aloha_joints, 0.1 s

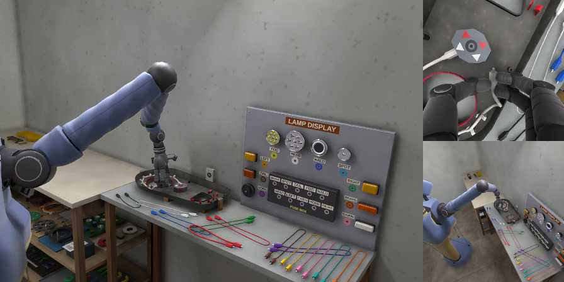R joints -17 127 -12 110 -57 18 -41, 538 -737 66, -8 -15 -99, -93 38 1, 5, tips 0 -15 159, 15 13 161, -15 12 161. Torso joints 595. Base. Camera -1273 -595 832, 94 -19 -28, -19 -98 4
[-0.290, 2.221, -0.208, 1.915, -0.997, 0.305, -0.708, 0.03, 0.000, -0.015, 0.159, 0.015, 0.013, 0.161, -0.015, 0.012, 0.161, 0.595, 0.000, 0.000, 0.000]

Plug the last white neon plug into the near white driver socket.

[-0.271, 2.187, -0.228, 1.881, -0.958, 0.333, -0.805, 0.00, 0.000, 0.004, 0.144, 0.015, -0.002, 0.153, -0.015, -0.002, 0.153, 0.595, 0.000, 0.000, 0.000]
